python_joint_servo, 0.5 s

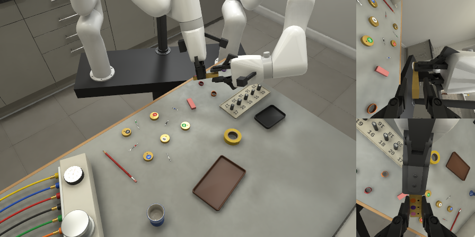R joints 83 2 -31 114 -15 43 -16, 429 102 175, 38 19 -91, 91 -25 33, 21. L joints 94 -33 -93 127 41 74 -47, 447 163 170, -24 -93 -28, -38 -18 91, 30. Camera 1107 -63 757, -63 8 -77, 12 99 0
right.servo_j([1.454, 0.035, -0.542, 1.981, -0.254, 0.750, -0.283])
right.gripper.move(0.021)
left.servo_j([1.643, -0.572, -1.616, 2.210, 0.720, 1.284, -0.826])
left.gripper.move(0.030)

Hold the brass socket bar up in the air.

right.servo_j([1.454, 0.034, -0.541, 1.981, -0.254, 0.749, -0.282])
right.gripper.move(0.000)
left.gripper.move(0.000)
